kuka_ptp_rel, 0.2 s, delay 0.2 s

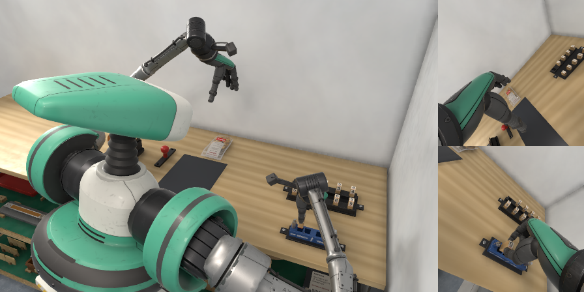R joints 39 67 -26 125 58 -71 28, 498 -241 80, 1 0 -100, 96 29 1, 7, tips 15 32 124, 15 62 125, 7 45 63, -10 43 56, -22 41 51. L joints 112 28 -55 96 66 -112 56, 523 80 373, 0 0 -100, -100 0 0, 96, tips 15 12 123, 21 -106 124, 4 -106 125, -13 -107 122, -28 -104 102. Torso joints 186. Base. Camera -299 -538 807, 68 52 -52, 62 -79 2

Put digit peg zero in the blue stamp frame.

R: PTP_REL {A1 -1.28, A2 -0.01, A3 -0.50, A4 -0.22, A5 -1.22, A6 1.41, A7 0.17}
R: GRIP(0.0)
